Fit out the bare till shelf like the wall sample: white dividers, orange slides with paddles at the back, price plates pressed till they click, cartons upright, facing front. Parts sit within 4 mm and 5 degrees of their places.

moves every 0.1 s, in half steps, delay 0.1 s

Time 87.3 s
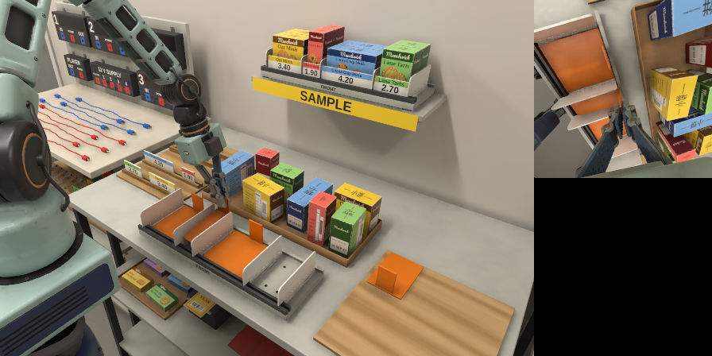C531 R470643453527596493560489579002e407506431

R498518501
R497508497
R496502493
R500502492
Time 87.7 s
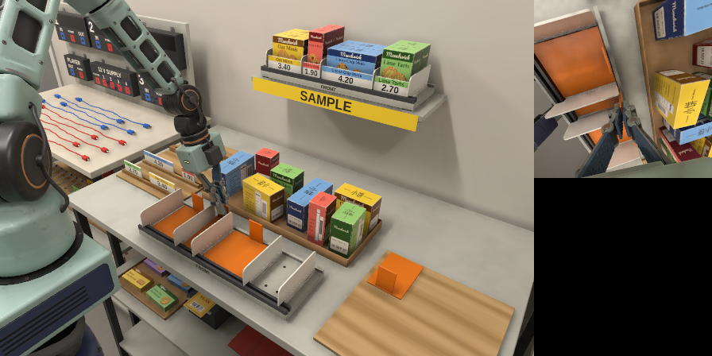C531 R469647453527596493560489579002e408507432

R502502493498500501500
R501510498492500500500
R499516502485500500500
R497518505484500500500
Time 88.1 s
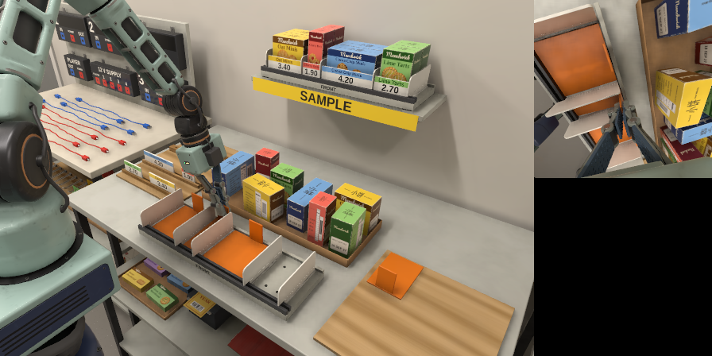C531 R469648453526596490560492579002e406511435

R497516505485500500500
R499510502491500498500
hold
hold
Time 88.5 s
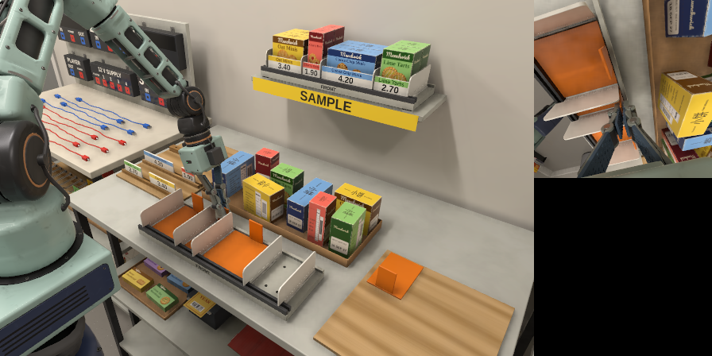C531 R469650454527594481560498580002e403516439

hold
R499502498498500501512
hold
hold
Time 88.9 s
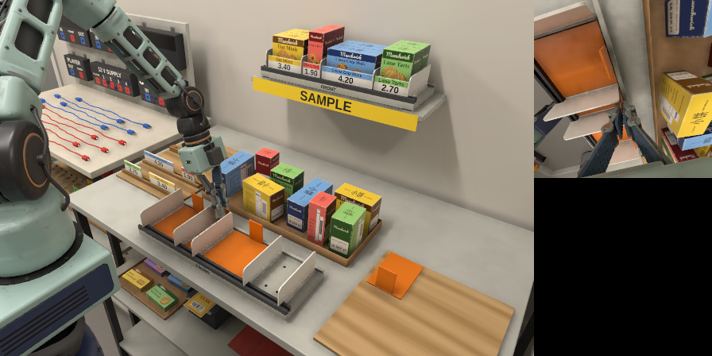C531 R469650454527594481560499580008e403516439

hold
R497488503
R490466507
R488450510502500501500
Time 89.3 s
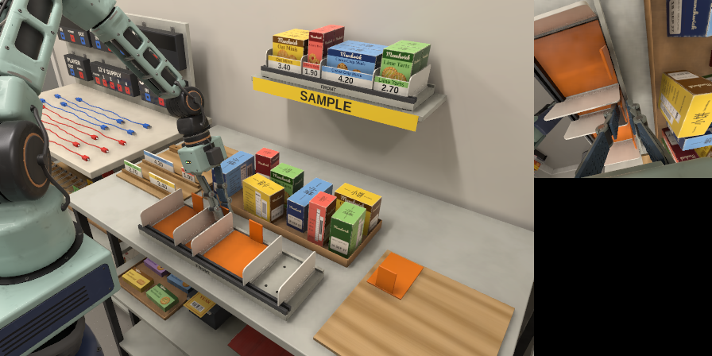C531 R469648454527594481560499580018e402514437

R491444507
R508448498501500504500
R525460487501500504500
R548474472503502503506
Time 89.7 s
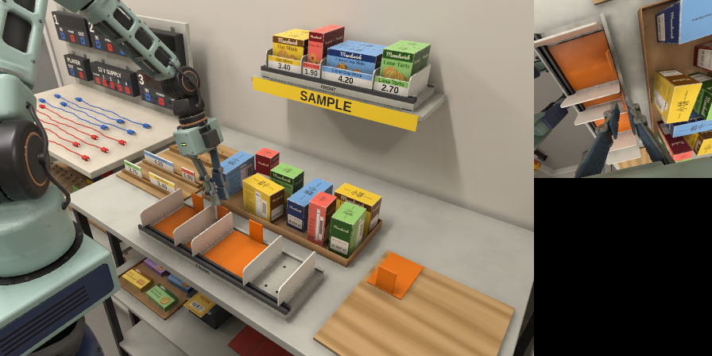C531 R468637455525595482560499580018e403506431

R569486458504502505500
R587492449504502507500
R602496440507502509500
R605498437507500509500
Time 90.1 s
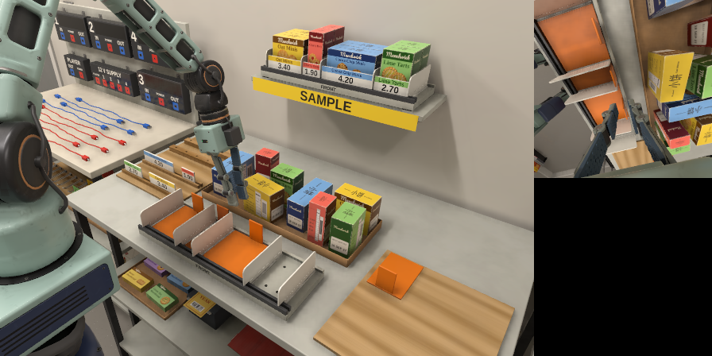C531 R488634443520597485561499579024e420503427

R606496435507500509500
R605496437507502509500
R606496435506502507500
R605498437506502507500
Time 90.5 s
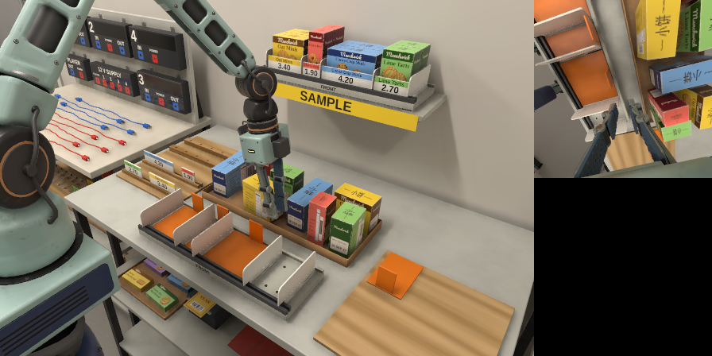C531 R509633431514598489562500579024e442503420

R605498437508502506500
R604498435508502506500
R606496435506502507500
R605498437507502509500
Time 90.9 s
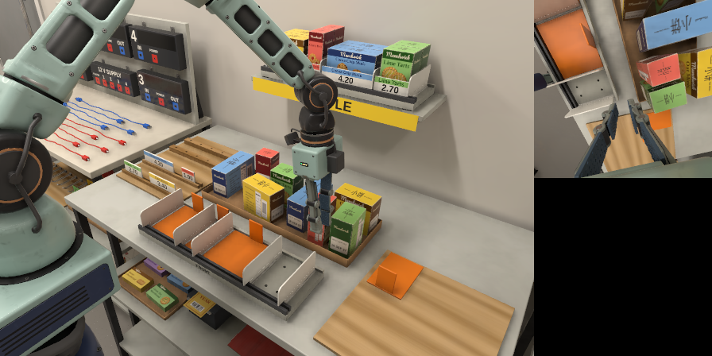C531 R535632415507600494563500578024e461509410

R603498438508502506500
R594502443507500504500
R574508454505500505500
R552518469503502503500
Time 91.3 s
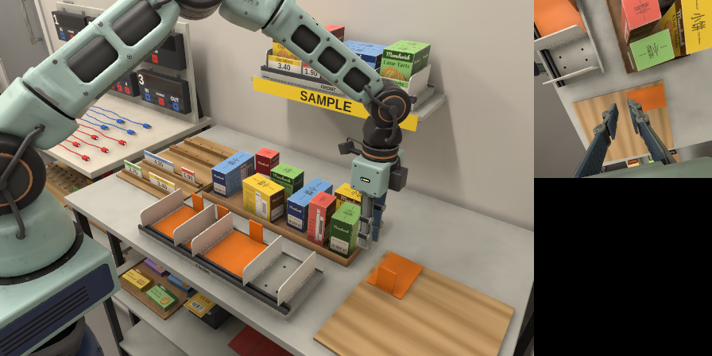C531 R555633403501600498563501577024e478521400

R534532480502502501500
R518534489
R507526496502500499500
R502514501
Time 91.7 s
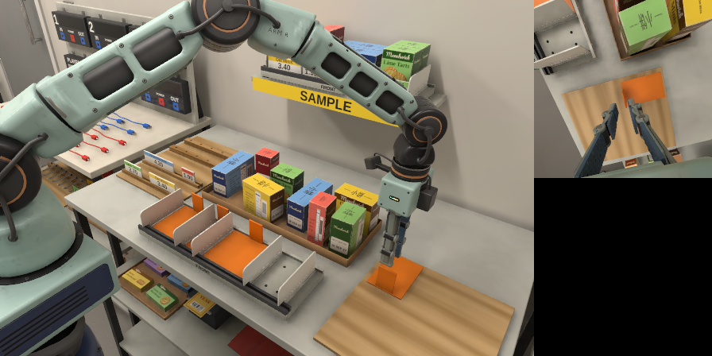C531 R560639400500600500564500577024e483528397

R501508502
R500506500
hold
hold
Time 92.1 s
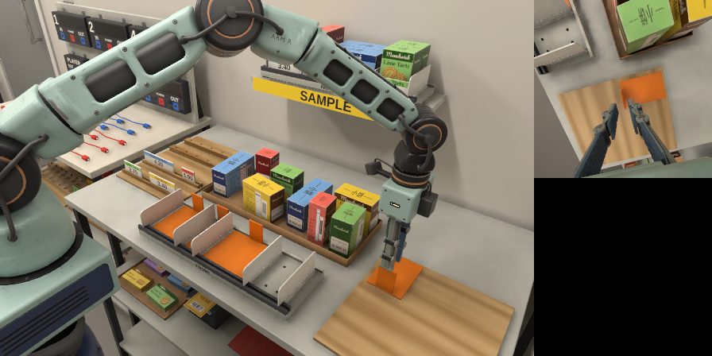C531 R560641400500600500564500577024e483529397

hold
R499516502
R497536503
R497548503501500502500
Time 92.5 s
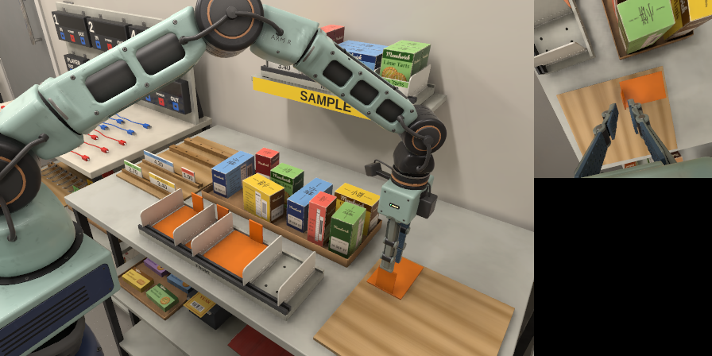C531 R560644401500600500564500577024e484530397

R498548501
R500536500
R500522500500500500476
R500510500
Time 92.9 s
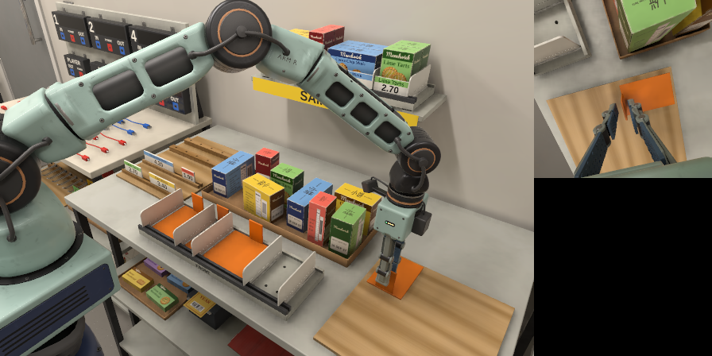C531 R560652401499600500564501577024e486536398

hold
R500500500
hold
hold
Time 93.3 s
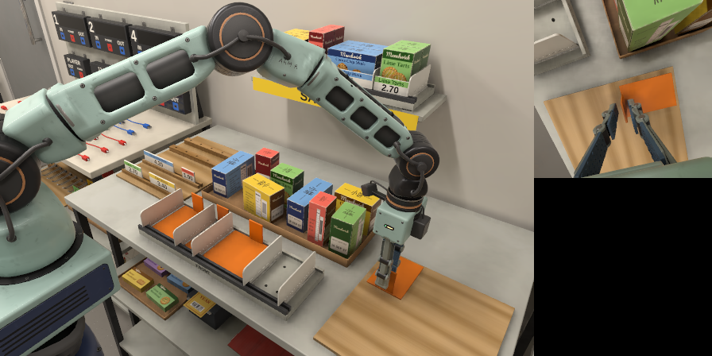C531 R560653401499600500564500577020e486536398

hold
hold
hold
hold
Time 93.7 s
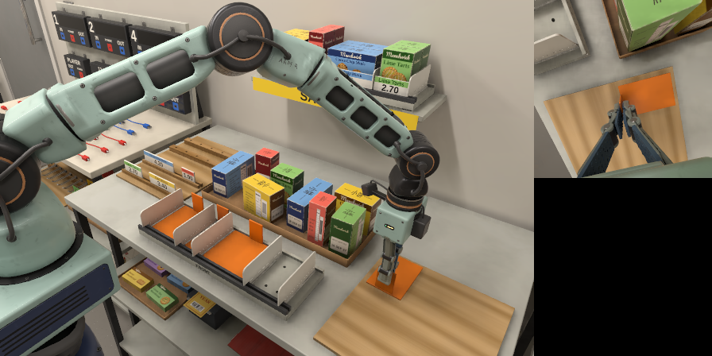C531 R560653401499600500564500577003e486536398

R500496500
R500474500
R500450500
R500428500
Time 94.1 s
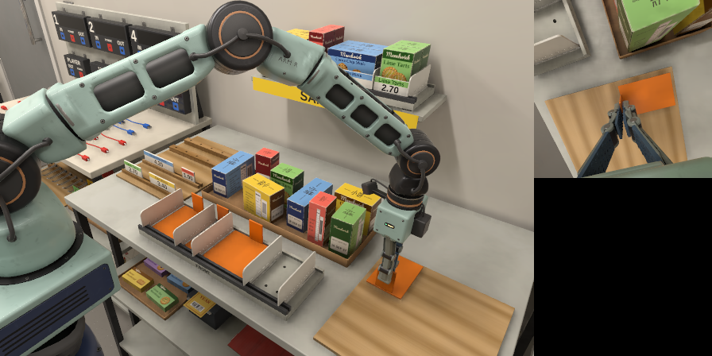C531 R560649401499600500564500577002e485532397

R498420501
R494426502500494500500
R489438505500484500500
R486448508498462501500
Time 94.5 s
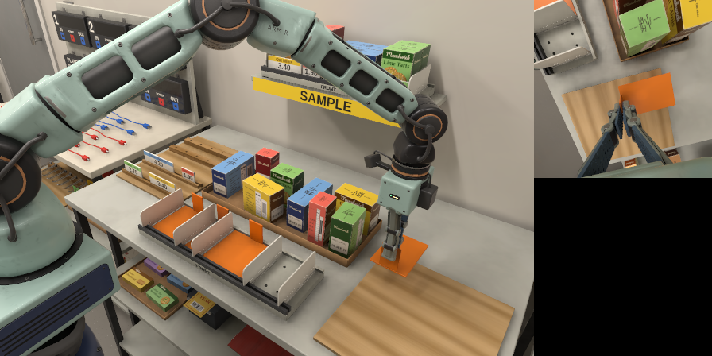C531 R559633401500600500561500579002e480522396

R482454509498438501500
R476460511498428501500
R472466510498426501500
R466472514498426499500
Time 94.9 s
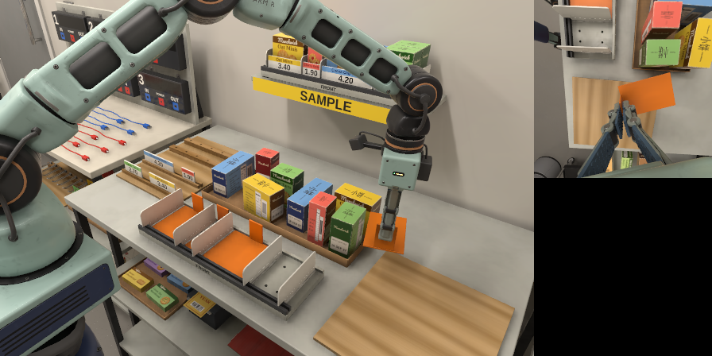C531 R553623403500600498512502599002e475514395

R465476516498426499500e468460498
R462480519498426499500
R460486520498424501500
R457492518500426500500
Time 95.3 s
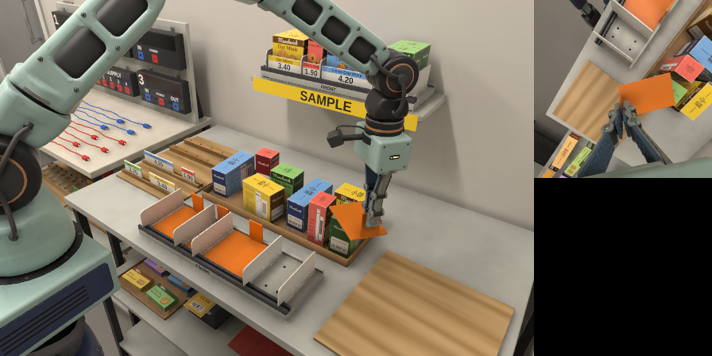C531 R545618407503600497457504590002e468505393

R457496518499424498500
R457498518499426498500
R455500519499426498500
R457500518501426498500
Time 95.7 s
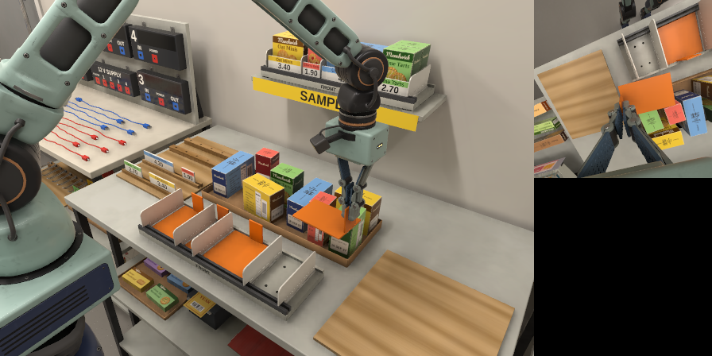C531 R537618411506600498419506559002e463498389

R457500518502426499500
R457500518502426499500
R458502520501426498500
R455504519502424499500
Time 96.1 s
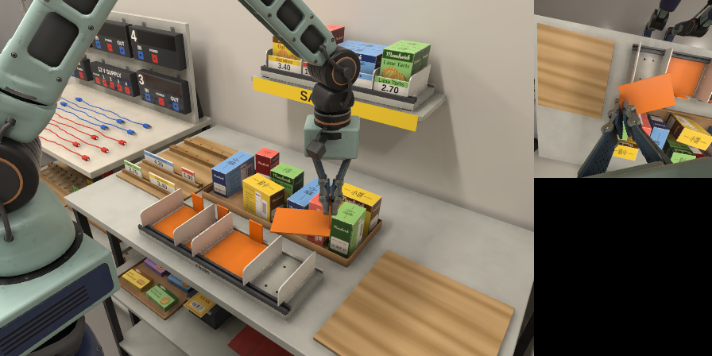C531 R527618415507600503400507506002e459493384

R457506518504424499500
R463516517504424499500
R466524514504426499500
R476534511504430499500
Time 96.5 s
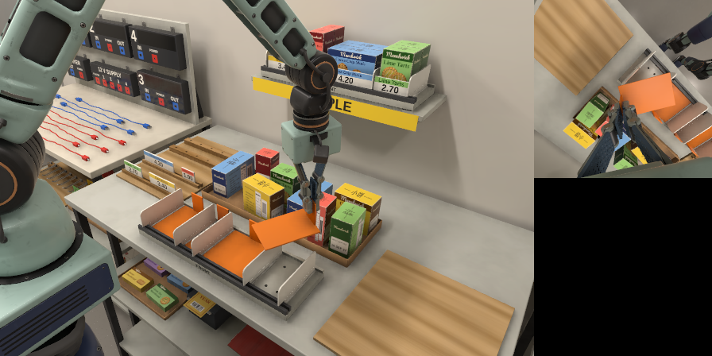C531 R518621418506600508413509451002e459492378

R485538506504438499500
R492530502502458501500
R498520501501478502500
R500512500500492500500
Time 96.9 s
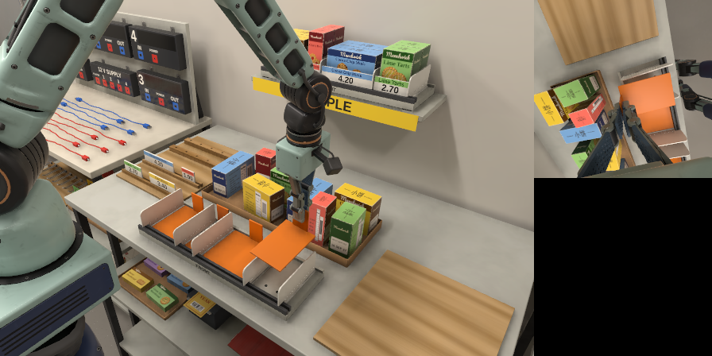C531 R515628419501599511440510421002e465496375

R501506502
R500502500
hold
hold
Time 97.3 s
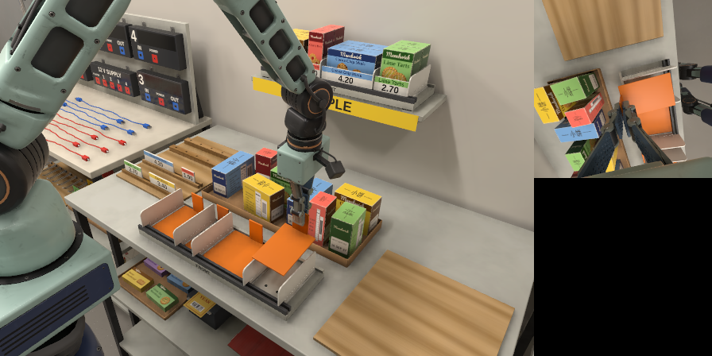C531 R515629420502599511440510420002e465496375

R496518499497500497500
R493538498496502493500
R495550497
R498550499
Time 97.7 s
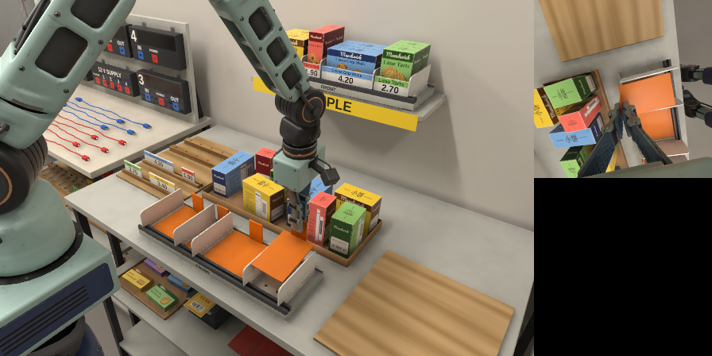C531 R515636419505599510440511421002e467499379

R498550499
R498544501
R500532500
R499520498
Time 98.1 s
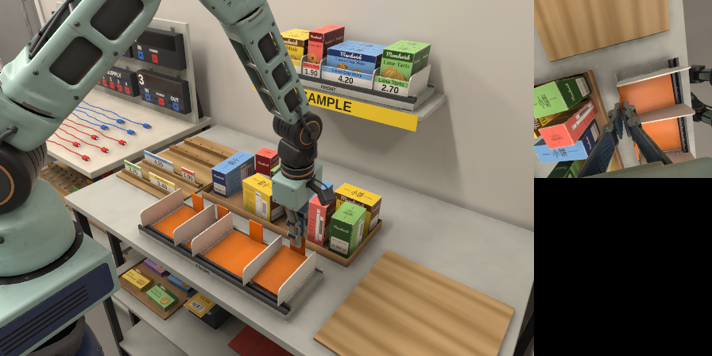C531 R514646419505599510440511421002e472504381

R499510496
R496504495
R498502492
R500502492498500499500
